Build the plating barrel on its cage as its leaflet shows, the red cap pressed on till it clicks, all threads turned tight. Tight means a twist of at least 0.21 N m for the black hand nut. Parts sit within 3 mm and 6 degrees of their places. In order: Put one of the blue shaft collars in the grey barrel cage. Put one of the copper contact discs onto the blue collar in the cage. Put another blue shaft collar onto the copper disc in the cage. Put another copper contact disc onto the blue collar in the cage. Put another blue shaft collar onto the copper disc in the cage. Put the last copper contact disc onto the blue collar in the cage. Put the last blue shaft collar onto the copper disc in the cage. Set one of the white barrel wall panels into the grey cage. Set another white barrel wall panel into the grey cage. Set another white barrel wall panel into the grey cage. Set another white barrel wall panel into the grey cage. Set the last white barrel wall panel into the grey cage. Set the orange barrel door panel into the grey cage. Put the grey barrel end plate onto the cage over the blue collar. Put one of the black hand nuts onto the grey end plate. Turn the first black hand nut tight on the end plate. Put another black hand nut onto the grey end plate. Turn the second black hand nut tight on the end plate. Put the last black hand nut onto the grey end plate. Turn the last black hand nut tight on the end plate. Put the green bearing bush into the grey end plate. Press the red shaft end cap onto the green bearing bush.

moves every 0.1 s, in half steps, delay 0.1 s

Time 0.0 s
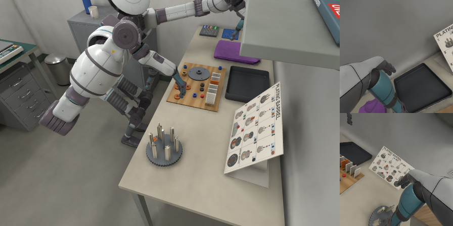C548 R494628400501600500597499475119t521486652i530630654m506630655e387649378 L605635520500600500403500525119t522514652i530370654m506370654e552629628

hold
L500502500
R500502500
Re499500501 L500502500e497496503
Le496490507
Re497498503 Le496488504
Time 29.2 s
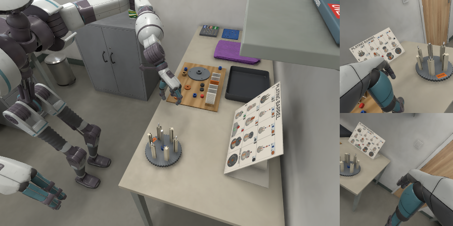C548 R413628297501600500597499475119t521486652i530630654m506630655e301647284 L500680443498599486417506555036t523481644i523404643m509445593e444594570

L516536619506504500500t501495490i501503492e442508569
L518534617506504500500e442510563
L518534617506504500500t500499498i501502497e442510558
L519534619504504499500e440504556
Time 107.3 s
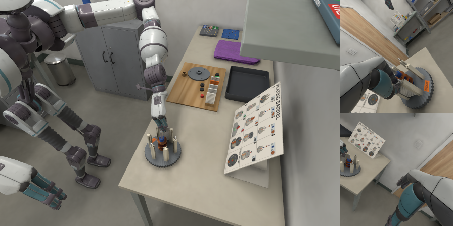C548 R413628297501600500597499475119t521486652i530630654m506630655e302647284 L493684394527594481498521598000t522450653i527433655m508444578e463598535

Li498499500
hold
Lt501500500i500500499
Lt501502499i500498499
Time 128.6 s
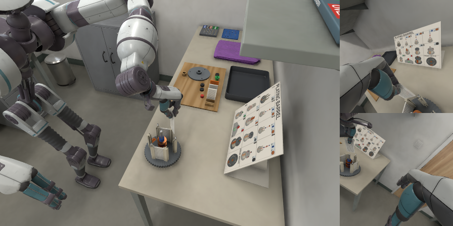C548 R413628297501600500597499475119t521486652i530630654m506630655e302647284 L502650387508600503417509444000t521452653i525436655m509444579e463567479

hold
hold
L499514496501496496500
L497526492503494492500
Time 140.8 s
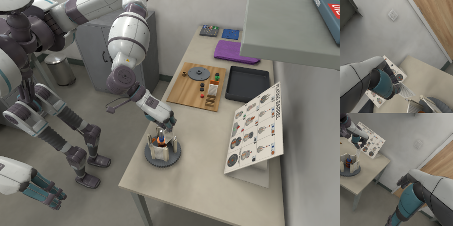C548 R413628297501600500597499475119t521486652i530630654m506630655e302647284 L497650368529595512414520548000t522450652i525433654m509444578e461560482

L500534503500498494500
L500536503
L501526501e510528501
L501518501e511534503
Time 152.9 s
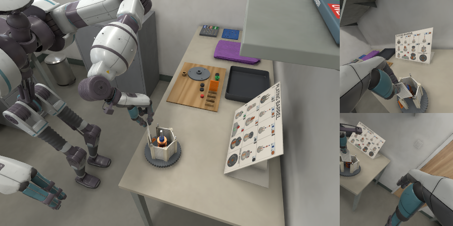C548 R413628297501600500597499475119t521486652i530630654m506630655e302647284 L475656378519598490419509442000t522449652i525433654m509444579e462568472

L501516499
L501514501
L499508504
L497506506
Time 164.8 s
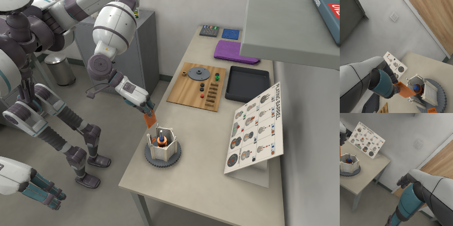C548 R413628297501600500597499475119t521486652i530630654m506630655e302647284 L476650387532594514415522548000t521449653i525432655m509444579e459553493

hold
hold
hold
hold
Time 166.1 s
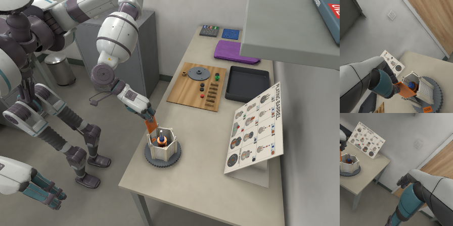C548 R413628297501600500597499475119t521486652i530630654m506630655e302647284 L476658387533594513416523549000t521449653i525432655m509444579e461558491

L497506497t508467485
L499508499499500501500
L503510503496500504500
L507512507493500507500
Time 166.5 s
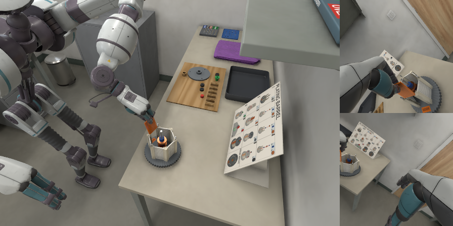C548 R413628297501600500597499475119t521486652i530630654m506630655e302647284 L476660386532594513415522548000t521449653i525432655m509444579e462560491

L510518513490500510500
L511524514489500511500e510524544
L510528513489500508500e508526534
L507524507491500506500e507522524
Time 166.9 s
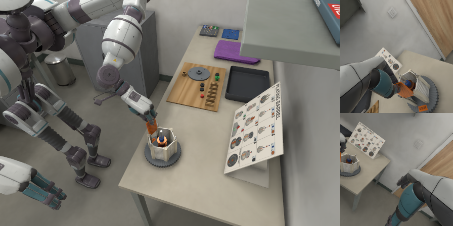C548 R413628297501600500597499475119t521486652i530630654m506630655e302647284 L478664388526596506414520547000t521449653i525432655m509444579e464565499

L503514503496500504500
hold
hold
L500500500
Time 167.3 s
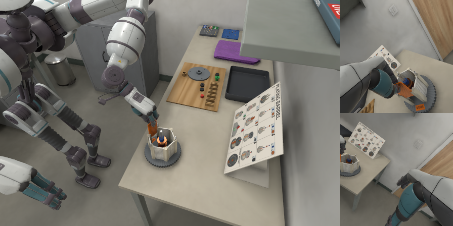C548 R413628297501600500597499475119t521486652i530630654m506630655e302647284 L478667389524597504413519546000t522449653i525432655m509444579e464567500

L500504500
L500522500
L500542500
L500556500e510534487
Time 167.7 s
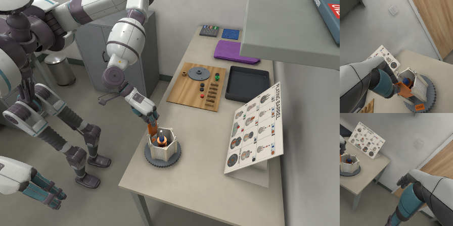C548 R413628297501600500597499475119t521486652i530630654m506630655e302647284 L478670389523597504413519546000t522449653i525432655m509444579e465570500

L500560500e510538484
L499556499e510538484
L499544499t506475490i505527488e507532490
L497528500t502491497i501510497e504520493
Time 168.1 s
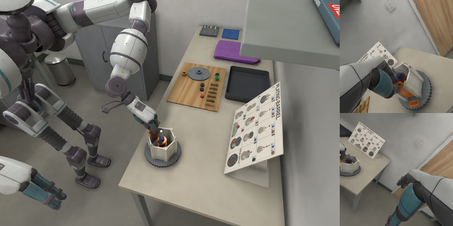C548 R413628297501600500597499475119t521486652i530630654m506630655e302647284 L479682389524597504413519546000t521449653i525432655m509444579e467578497

Lt500501500i500499500e501504499
hold
Lt501501500
Lt501501500i500500499
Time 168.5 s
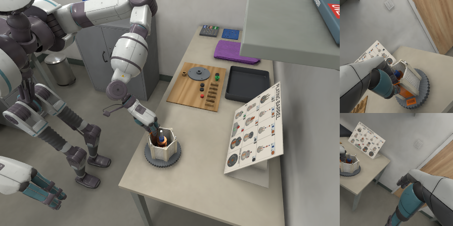C548 R413628297501600500597499475119t521486652i530630654m506630655e302647284 L478684389524597504413519546000t521451653i524429656m509444579e467578496

Lt501503500i500498499
Lt501508500i500495499m500501503
Lt500508500i499494499m500503505
Li499496500m500501509
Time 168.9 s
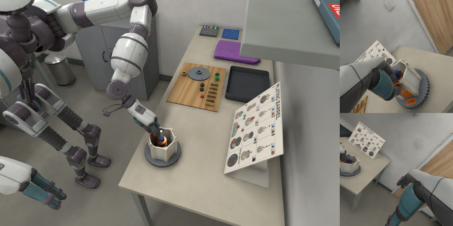C548 R413628297501600500597499475119t521486652i530630654m506630655e302647284 L478684389523597504413519546001t522457653i524425654m509446582e467578496

L500496500t500502500i500499500m500500506
L500478500m500500504
L501454501i500501500m500500503e491466508
L501426501e486446514
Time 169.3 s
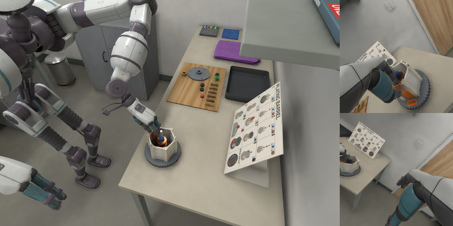C548 R413628297501600500597499475119t521486652i530630654m506630655e302647284 L478679389524597504413519546004t521459653i524424655m509447588e467575498

L500410500m500500503e483440520
L499422499m499500503e484448518
L500446500
L500474500m500499502
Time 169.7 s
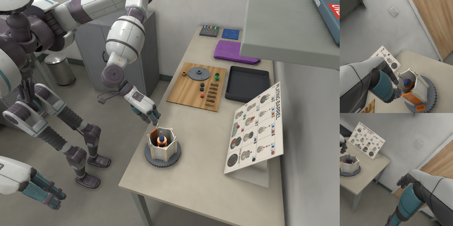C548 R413628297501600500597499475119t521486652i530630654m506630655e302647284 L478663389524597503414519546003t521459653i524424655m508447592e464564501

Lm500499501
hold
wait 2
Lt500506501i500492502m500500505
Lt499522503i499475503m499494527
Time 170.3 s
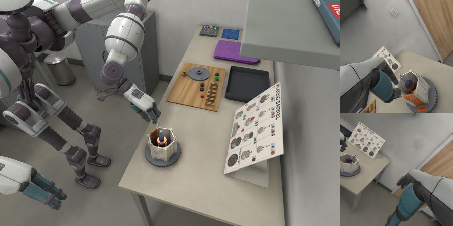C548 R413628297501600500597499475119t521486652i530630654m506630655e302647284 L478662389524597504413519546004t521459653i524424655m508446593e463564502

Lt500539502i505459501m498465552
Lt501543499i506459498m500438553
Lt501533496i507470496m500434532
Lt500519496i507486497m503456509
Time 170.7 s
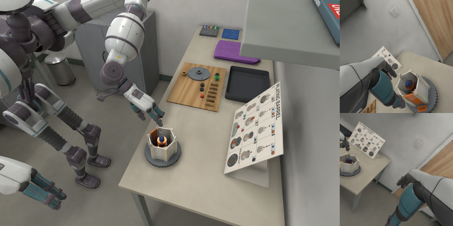C548 R413628297501600500597499475119t521486652i530630654m506630655e302647284 L478662389523597504413519546090t522501655i528379656m507402652e463564502

Lm502480500
hold
hold
Lm500499500
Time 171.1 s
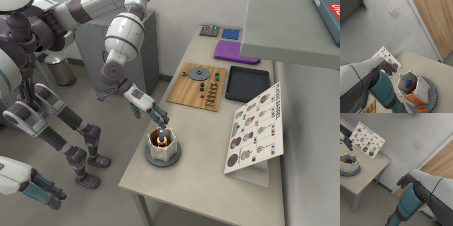C548 R413628297501600500597499475119t521486652i530630654m506630655e302647284 L478662389524597504413519546119t521514652i534371654m509370654e463564502

L503500503t500494501i500502500m500502500
L511504523500496500500t500491501i500505501m500506500
L522510548500490503500t500489501i500508500m500509500e498504538
L536516579499482504500t500489500i500509500m500511500e497508565
L548518602499478504500t500489500i500510500m500511500e494512588
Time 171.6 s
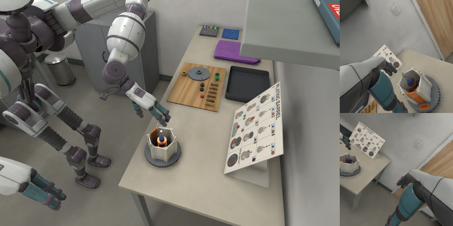C548 R413628297501600500597499475119t521486652i530630654m506630655e302647284 L481664396522597505411518542105t522503653i534378655m509378654e463565510

L553522616499476504500t500489500i500510500m500511500e490518598
L555522620499476504500t500489500i500511500m500511500e483512596
L553522619500476506500t500489500i500511500m500511500e478512595
L553520616500476506500t500489500i500511500m500511500e477520590
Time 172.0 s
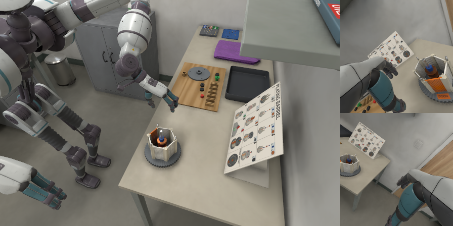C548 R413628297501600500597499475119t521486652i530630654m506630655e302647284 L493668421518598506405516525077t522489653i534392655m509392654e459568531

L553522616499474504500t500491500i500511500m500511500e475548606
L555522618499474504500t500499500i500501500m500501500e471556605
L556526622497474506500t501489499i499506500m500506499e466540590
L556520619499476504500t500501500i500502500m500502500e461526583
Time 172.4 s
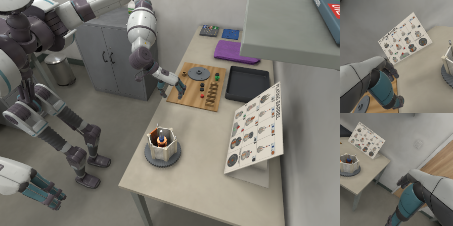C548 R413628297501600500597499475119t521486652i530630654m506630655e302647284 L504673447512599507401512507060t522481653i534401655m509401654e453578552

L553520619499476504500t500498500i500505500m500505500e460550585
L553522619497476503500t500493499i500505499m500504499e459550578
L555524620497476503500t501480497i499510499m500509498e460530565
L553526619497476503500t500499500i500501500m500501500e463522551
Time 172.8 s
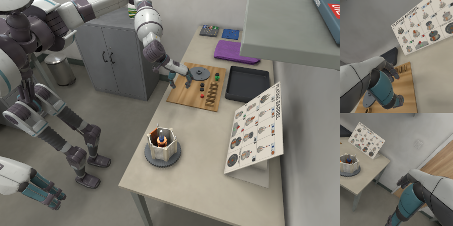C548 R413628297501600500597499475119t521486652i530630654m506630655e302647284 L516677473508599507401508488047t522474653i533407654m509407653e444586569

L555520618497476503500t499508501i500497500m500498501e463520548
L555520618497476503500i501495501e467518541
L553522619497474503500m500498501e470514535
L553522619496476501500e472514534
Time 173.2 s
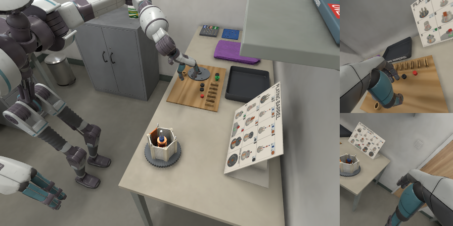C548 R413628297501600500597499475119t521486652i530630654m506630655e302647284 L527683498503600505405504470050t521477653i534406655m509407654e437590578

Re500500497 L555520620496476501500e476516527
L553524619496476501500e479530524
L553518613497476500500e484534518
L548526608499478501500e491530511
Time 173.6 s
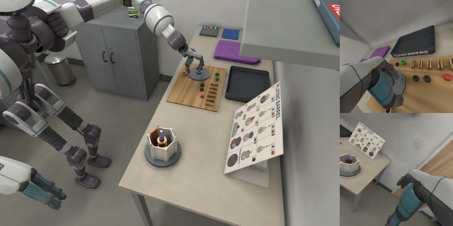C548 R413628297501600500597499475119t521486652i530630654m506630655e302647284 L539687524501600501412501453051t521478653i534406655m509406655e432595583

L534530577497484500500e496516504
L520530543499492499500
L508520514
hold
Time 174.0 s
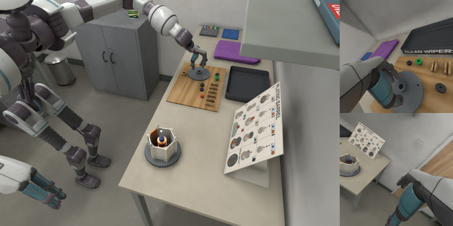C548 R413628297501600500597499475119t521486652i530630654m506630655e301647285 L545693539499600499417499445051t521478653i534406655m509406655e432598584

L500498497
hold
hold
hold
